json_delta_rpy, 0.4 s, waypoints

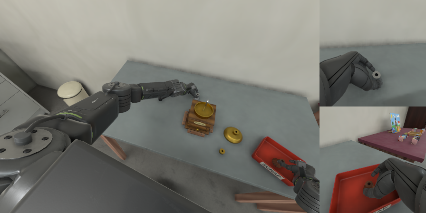R 460 -379 57, 56 31 -77, 48 -88 0, 23, tips 12 15 105, 12 64 105, 5 36 61, -9 34 53, -18 33 48. L 680 56 33, 16 -67 -73, -97 -23 0, 16, tips 13 -19 105, 13 -59 106, 5 -36 63, -8 -34 55, -18 -33 50. Base. Camera 120 30 626, 53 25 -81, 43 -90 0

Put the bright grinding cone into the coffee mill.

{"right": {"position": {"x": 18.5, "y": 77.8, "z": 17.2}, "rotation": {"roll": -0.2, "pitch": 0.0, "yaw": 10.9}, "grip": 0.30, "thumb": {"thumb_x": -0.3, "thumb_y": -1.3, "thumb_z": 0.0}, "index": {"index_x": -0.1, "index_y": 1.1, "index_z": 0.0}, "middle": {"middle_x": -0.3, "middle_y": 0.2, "middle_z": 0.6}, "ring": {"ring_x": 0.0, "ring_y": 0.3, "ring_z": 2.1}, "little": {"little_x": 0.7, "little_y": 0.2, "little_z": 1.3}}, "left": {"position": {"x": -0.8, "y": -0.6, "z": -1.3}, "rotation": {"roll": 0.1, "pitch": 0.1, "yaw": 0.1}, "grip": 0.06, "thumb": {"thumb_x": 0.1, "thumb_y": -7.4, "thumb_z": 0.0}, "index": {"index_x": 0.0, "index_y": 9.1, "index_z": 0.1}, "middle": {"middle_x": 0.0, "middle_y": 0.0, "middle_z": 0.1}, "ring": {"ring_x": -0.1, "ring_y": 0.0, "ring_z": 0.1}, "little": {"little_x": 0.3, "little_y": 0.0, "little_z": -0.7}}}
